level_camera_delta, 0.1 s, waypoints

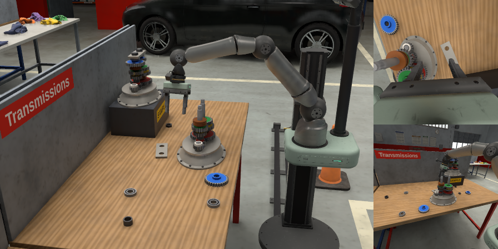R -59 659 1703, -8 96 -27, -95 1 32, 67. Camera 863, -1 39 92, 100 2 0

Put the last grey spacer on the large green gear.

R476547511489486503500
